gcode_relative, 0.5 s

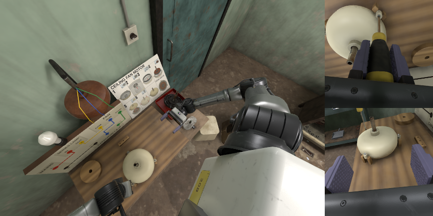R 278 -254 1001, 26 96 -9, 97 -26 0, 92. L 291 118 1018, 0 0 -100, 65 76 -1, 29. Base. Camera 193 -52 1674, 23 -37 -90, -85 -53 0

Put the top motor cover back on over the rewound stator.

T2 G91 G1 X0.0 Y-0.6 Z9.5 A0.4 B0.0 C-2.1 S0.0
